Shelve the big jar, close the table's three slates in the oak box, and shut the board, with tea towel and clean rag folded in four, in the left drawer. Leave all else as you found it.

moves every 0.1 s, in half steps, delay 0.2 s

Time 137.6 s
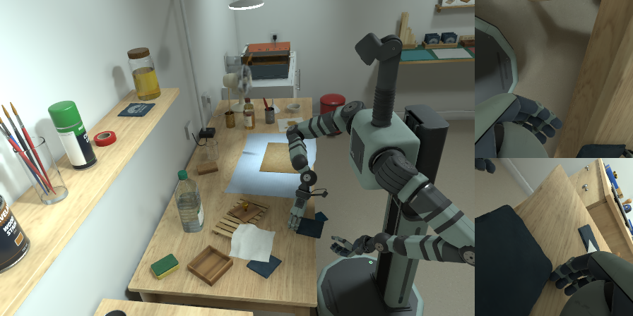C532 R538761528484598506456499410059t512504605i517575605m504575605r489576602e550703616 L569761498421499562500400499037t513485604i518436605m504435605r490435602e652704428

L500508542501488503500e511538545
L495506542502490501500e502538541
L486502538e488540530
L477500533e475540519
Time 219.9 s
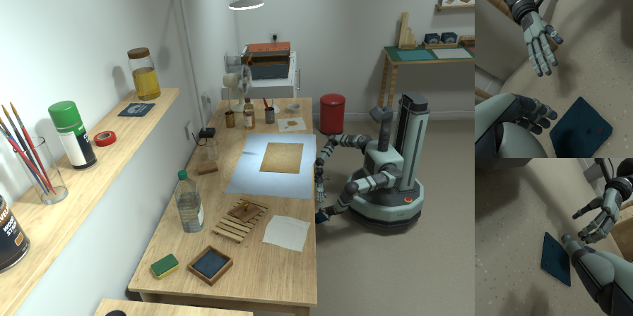C532 R616946778487599491496491401024t546587562i522620581m504629586r485622581e658863850 L615942725494599515535516408070t512502604i518419605m503420605r490419602e640838667

R464534492500498509500e485528471 L489522514
R466534488e484530468 L488522516
R470534483501500503500 L488522516
R476528484 L490518511
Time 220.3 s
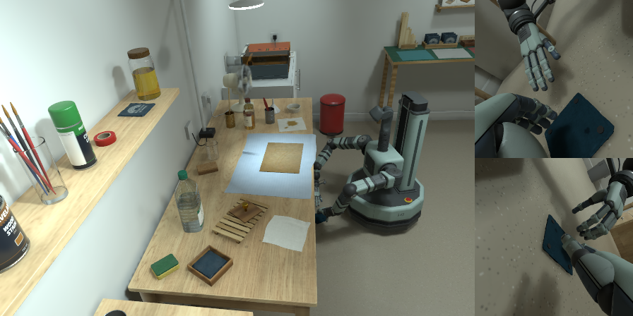C532 R607953777481598492498491400024t546587562i522620581m504629586r485622581e654869844 L613947728495599515535516408070t512502604i518419605m503420605r490419602e639843671

R483520490 L494512508
L497506505
hold
R500498500
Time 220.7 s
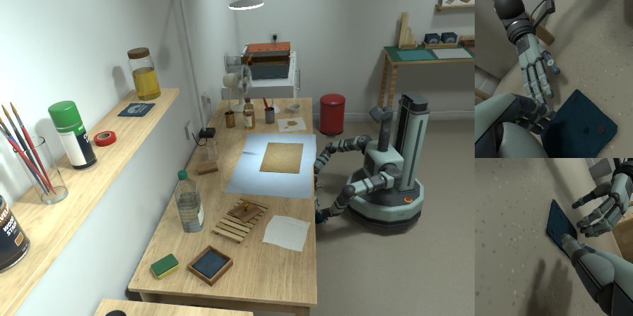C532 R603959774480598492498492400024t546587562i522620581m504629586r485622581e651872839 L611951730495599515535516408070t512502604i518419605m503420605r490419602e638847673

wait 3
L498500499
R497498501 L496500500
hold
hold
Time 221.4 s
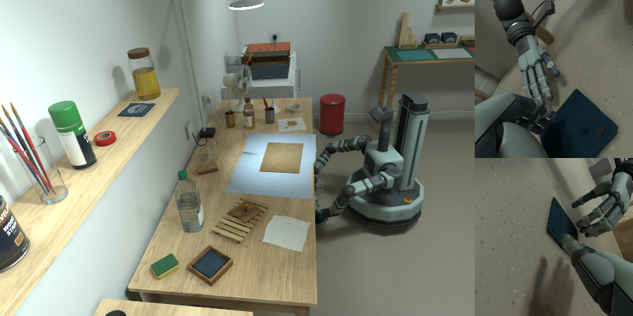C532 R602959774480598492498492400024t546587562i522620581m504629586r485622581e651872839 L611951730494599515535516408070t512502604i518419605m503420605r490419602e638847673

hold
R500500500
R501502498
R503502499
R504504500
R504504500
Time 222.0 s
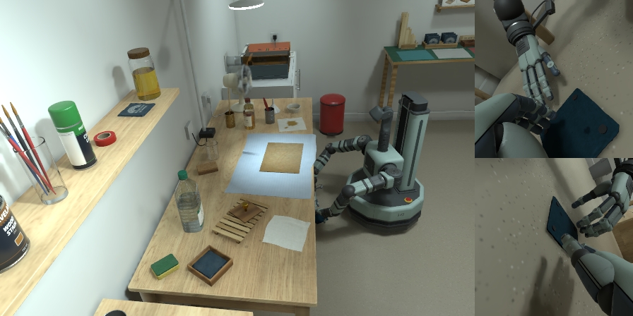C532 R602959774480598492498491400024t546587562i522620581m504629586r485622581e651872839 L610951731494599515535516408070t512502604i518419605m503420605r490419602e638847673

R503504499
R503504499
R503506499
R503506499
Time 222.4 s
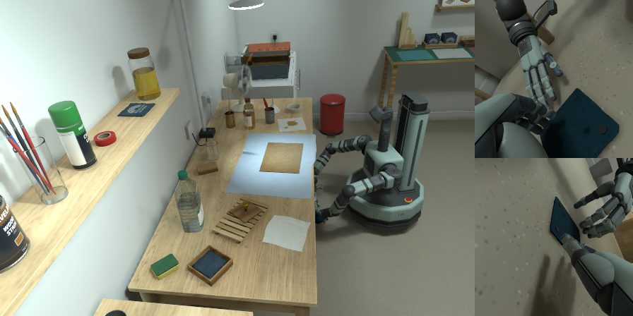C532 R603961774480598492498492400024t546587562i522620581m504629586r485622581e651872838 L610951731494599515535516408070t512502604i518419605m503420605r490419602e638847673

R503504499
R500504500
R500504500
R500506500
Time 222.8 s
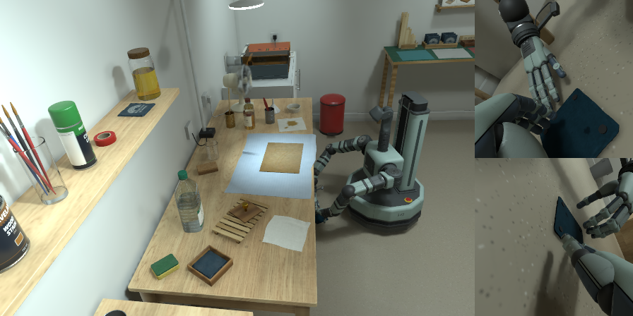C532 R603962773480598492498492400024t546587562i522620581m504629586r485622581e651873838 L610951731494599515535516408070t512502604i518419605m503420605r490419602e638847673

R500506500
R500506500
R500504500
R500504500
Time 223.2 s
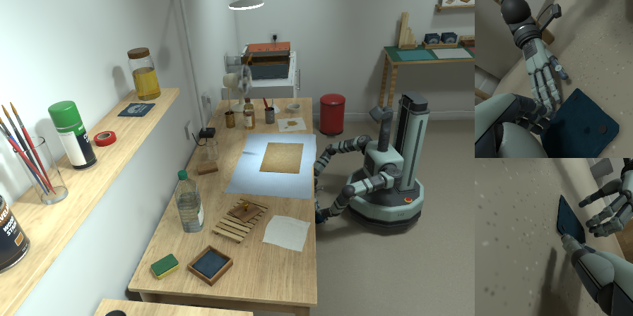C532 R603963773480598492498491400024t546587562i522620581m504629586r485622581e651874837 L610951731494599515535516408070t512502604i518419605m503420605r490419602e638847673

R500506500
R502506501
R502506501
R500498500m500499501
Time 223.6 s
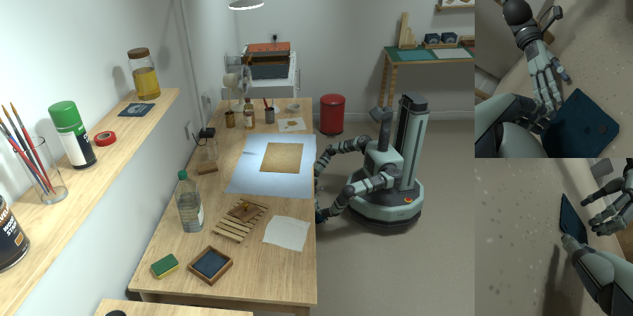C532 R603965773480598492498491400025t546587562i522621580m504629585r485622581e651874837 L610951731494599515535516408070t512502604i518419605m503420605r490419602e638847673

Rm500499502
Ri501498502m500499502
Rm500499502
hold
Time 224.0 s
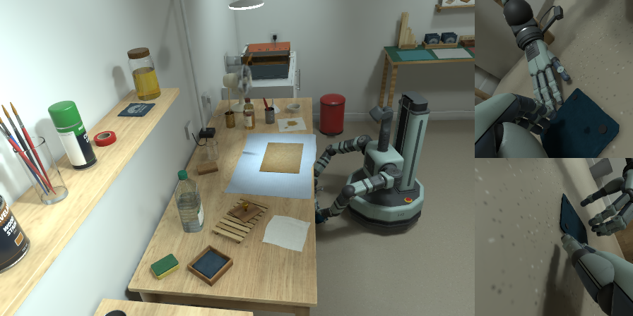C532 R603965773480598492498491400025t546587562i522621580m504630585r485622581e651874837 L610951731494599515535516408070t512502604i518419605m503420605r490419602e638847673

Rm500498502
Rm500497504
Rm500497503 L500500500
Ri501499502m500498501 L501502503
Rm500498502
Rm500499500 L503502504
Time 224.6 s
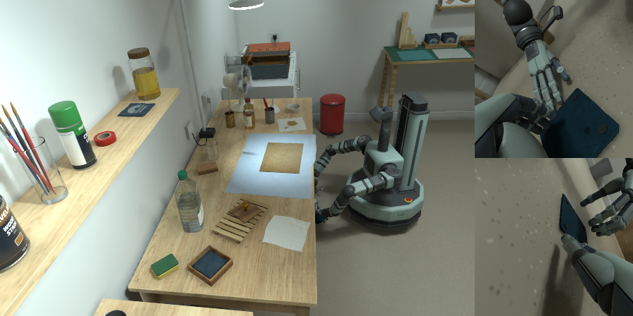C532 R603964773480598491498491400024t546587562i522620581m504629586r485622581e651874837 L610951731494599515535516408070t512502604i518419605m503420605r490419602e638847673

Ri500497503 L503504504
Ri500496504 L502504505
Ri500497503m500498502 L500502504
Ri501499501 L501502503
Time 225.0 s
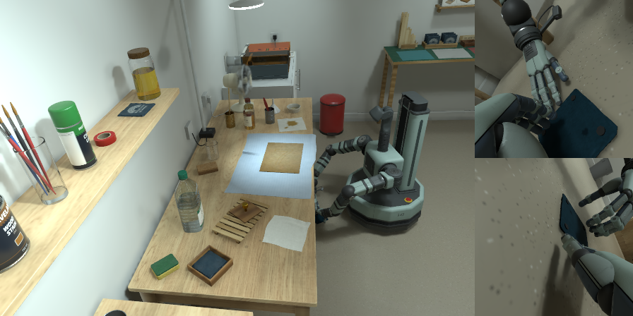C532 R603964773480598491498491400024t546587562i523620582m504628585r485622581e651874837 L611952731494599515535516408070t512502604i518419605m503420605r490419602e638848674

Ri501499500m500499502 L501504503
L501504503
L502504501
Ri500499501m500500501 L500504500
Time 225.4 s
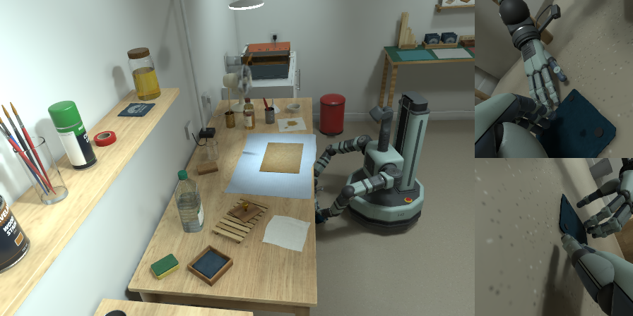C532 R603964773480598491498491400024t546587562i523620581m503628586r485622581e651874837 L611953732494599515535516408070t512502604i518419605m503420605r490419602e638849674

Ri501500500 L500504500
Ri500501500 L500504500
Ri500500501m501497503 L500504500
L500504500
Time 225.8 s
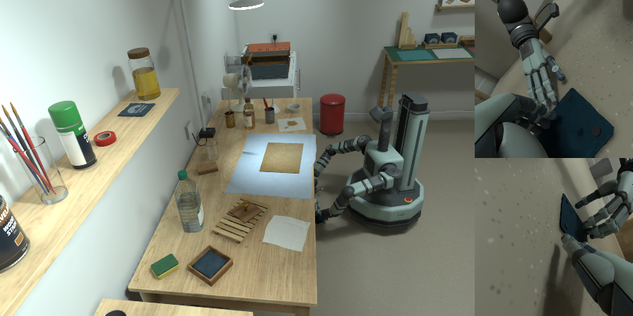C532 R603965773480598492498491400025t546587562i523621580m503629585r485622581e651874837 L611954732494599515535516408070t512502604i518419605m503420605r490419602e638850674

Ri500498502 L500504500
Ri500499501m501499500 L500504500
R500498500500500500500i500499501 L500498500
Ri500499501 L501498498t501500500
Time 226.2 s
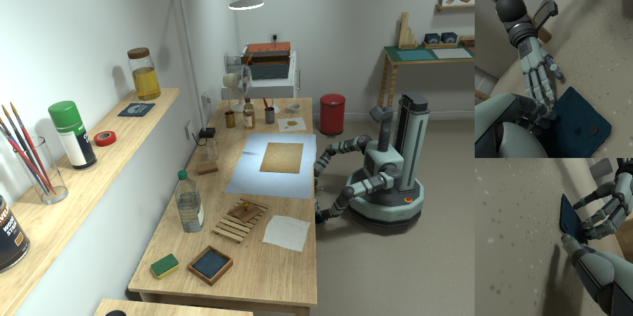C532 R603964773480598491498491400025t546587562i523621581m504629586r485622581e651874837 L611955732494599515535516408070t512502604i518419605m503420605r490419602e639851675

hold
Rm500501500
hold
Rm500500501
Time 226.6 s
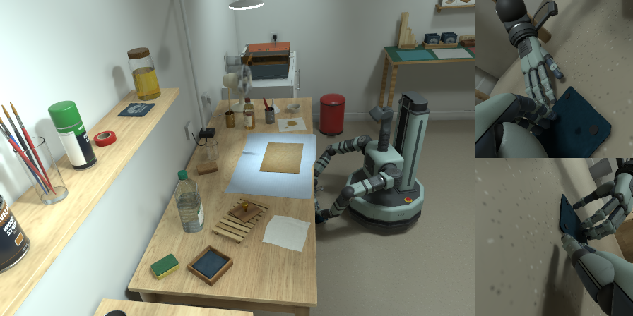C532 R603964773480598491498491400024t546587562i523620581m504628585r485622581e651874837 L611955732494599515535516408070t513502604i518419605m503420605r490419602e639851674

Rm500499501
R500500500
Rm500501499 L501500503
Ri499499501m499500500 L500500504
L498500504t500499500
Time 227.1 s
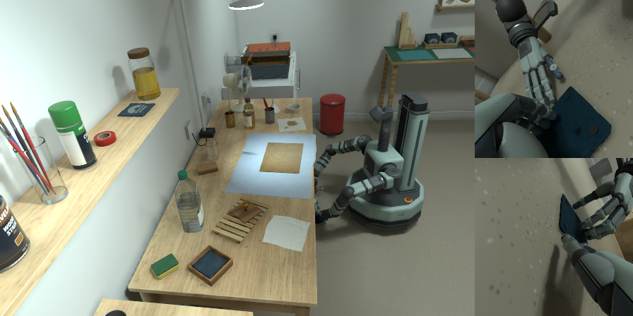C532 R603964773480598491498491400025t546587562i523620581m504629585r485622581e651874837 L611955732494599515535516408071t513503604i518419605m503420605r490419602e639851675

Rm500499500 L498500504
Rm500499500 L498500504t499498501
R500500500 L497500505
L497500505
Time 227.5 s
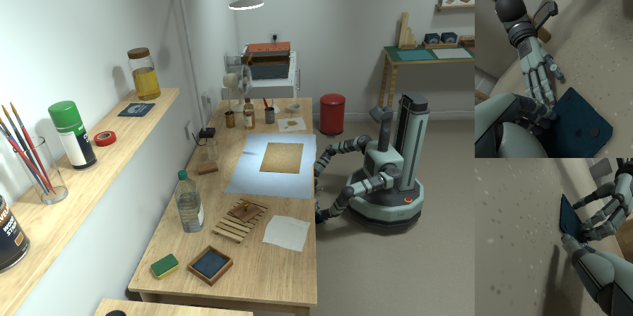C532 R603964773480598491498491400025t546587562i522620581m503629585r485622581e651874837 L611955733494599515535516408072t513504604i518419605m503420605r490419602e638851675

L498500504t499496501
Rm500500501 L498500504
Ri500499502 L499500506
R500500500 Lt499496500
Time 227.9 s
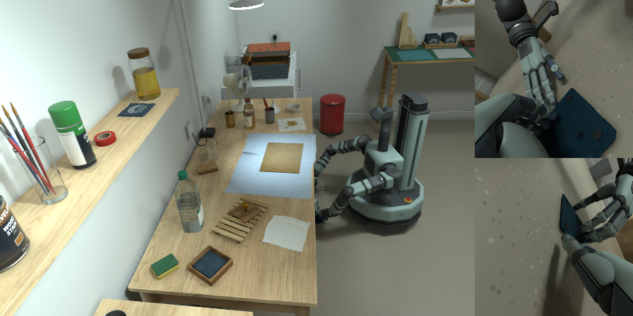C532 R603965773480598491498491400025t546587562i522620581m503629585r485622581e651874837 L610955734494599515535516408072t513504605i518419605m503420605r490419602e638851676

L500500504t500496500
Ri500497503 L498500504t500496500
Ri500496504 L497500505
Ri500497503
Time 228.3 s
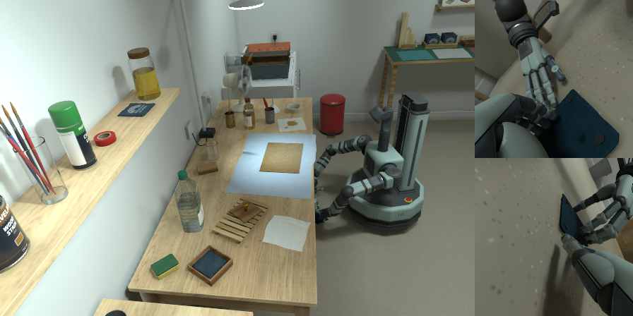C532 R603965773480598491498490400025t546587562i522620582m503629585r485622581e651874837 L610955735494599515535516408070t512502604i518419605m503420605r490419602e638851677

R500502500i501500500 L498500504
L497500505t501496501
hold
Ri501500500m501499500
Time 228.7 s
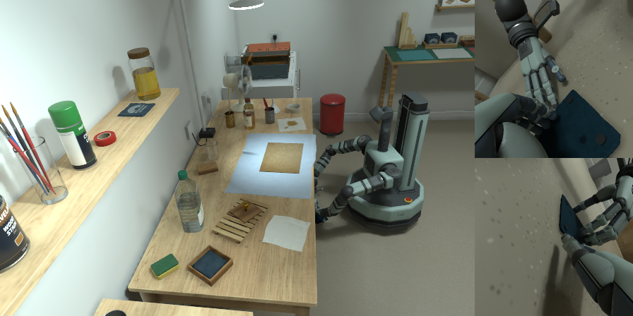C532 R603965773480598491498490401025t546587562i523621581m503629585r485622581e651874837 L609955736495599515535515408071t512503604i518419605m503420605r490419602e638851677

hold
Ri500500499m501499501 Lt501494501
Rm501500501
Ri500499500m501500500
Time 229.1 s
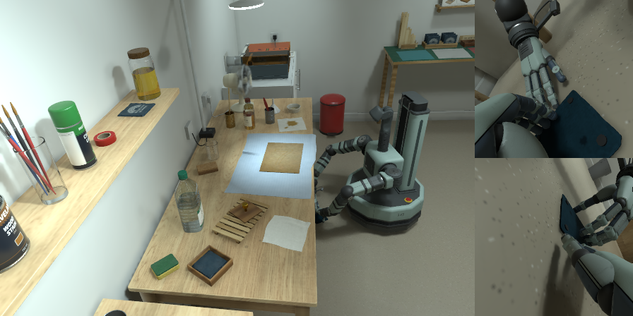C532 R603965773480598491498490401025t546587562i523621581m503629584r485622581e651874837 L609955736495599514535515408072t512504604i518419605m503420605r490419602e638851677

Ri500499501m502499502 L501500503
Rm502498502 L500500504t501493501
L502500505
Ri500499502 L502498505
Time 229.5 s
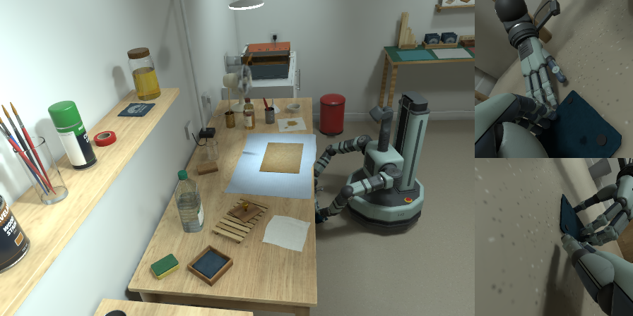C532 R603965773480598491498490401025t546587562i523621581m503630585r485622581e651874837 L609955736495599514535515408072t512504604i518419605m503420605r490419602e638851678

Ri500499502 L502496505504500502500t502492501
L500494504
Ri500499500m503499502 L498492504505500503500
Ri501500500 L498490504505500503500t502492501
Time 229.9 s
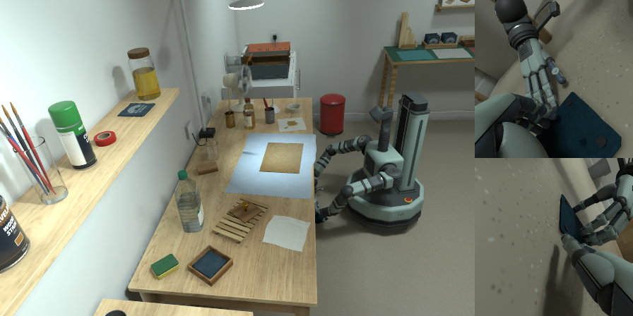C532 R603965773480598490498490401024t546587562i522620582m503629585r485622581e651874837 L610954737494599515535516408071t512503604i518419605m503420605r490419602e638851677

L500492500505500503500t501493501
Rm503497503 L500490500
Rm502496504 L502490501504500502500t499500500
Rm502496503 L500490500504500502500t499505499
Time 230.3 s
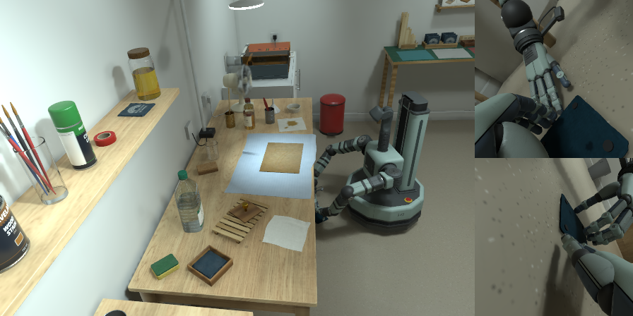C532 R603965773480598490498490401025t546587562i523621581m504629586r485622581e651875837 L610952737493598518535520408064t514496605i518419605m503420605r490419602e638851676

Rm502499501 L501492498504500500500t499506499
Rm502500500 L500492500504500500500
Ri500500499m501500500 L500492500504500502500
L500490500504500502500
